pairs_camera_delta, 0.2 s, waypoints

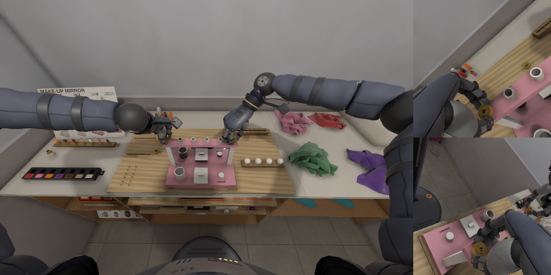R 110 7 548, 1 67 74, -86 38 -34, 17, tips 15 31 124, 24 62 125, 6 64 125, -10 41 58, -21 41 53. L -161 7 548, -1 67 74, -6 74 -67, 17, tips 16 -31 124, 23 -63 125, 6 -63 125, -10 -41 58, -21 -40 53. Base. Head 0 48. Camera 1455, 0 -67 -74

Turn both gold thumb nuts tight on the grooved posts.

R: position x=-1 y=+0 z=+0 rotation rx=+0.2 ry=+14.5 rz=+16.9 grip=-15 thumb thumb_x=+2 thumb_y=+13 thumb_z=-4 index index_x=-1 index_y=-5 index_z=-1 middle middle_x=+0 middle_y=-7 middle_z=-3 ring ring_x=+0 ring_y=+1 ring_z=-1 little little_x=+0 little_y=+1 little_z=-2 | L: position x=+0 y=+0 z=+0 rotation rx=+0.0 ry=+15.1 rz=+16.3 grip=-14 thumb thumb_x=+0 thumb_y=-12 thumb_z=-4 index index_x=-1 index_y=+5 index_z=-2 middle middle_x=+0 middle_y=+6 middle_z=-2 ring ring_x=+0 ring_y=-1 ring_z=-2 little little_x=+0 little_y=-1 little_z=-1
